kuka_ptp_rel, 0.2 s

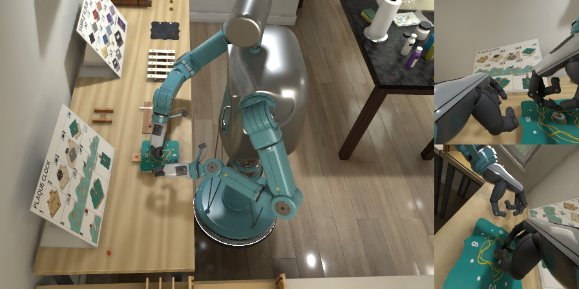R joints 52 4 -67 95 43 -70 3, 393 128 48, 0 0 -100, 30 95 0, 3, tips 18 33 107, 20 57 108, 7 45 62. L joints -26 36 -13 136 -33 -36 95, 388 223 61, 58 -40 -71, -80 -44 -41, 12, tips 18 -28 107, 18 -66 108, 6 -43 74. Torso joints 307. Base. Camera 313 1066 1333, -9 -60 -79, -100 4 8

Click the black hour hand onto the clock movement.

R: PTP_REL {A1 -0.12, A2 -0.01, A3 -0.02, A4 0.17, A5 -0.50, A6 -0.19, A7 0.60}
R: GRIP(0.0)
L: PTP_REL {A1 -0.04, A2 0.01, A3 0.05, A4 -0.01, A5 0.00, A6 0.05, A7 0.04}
L: GRIP(11.8)
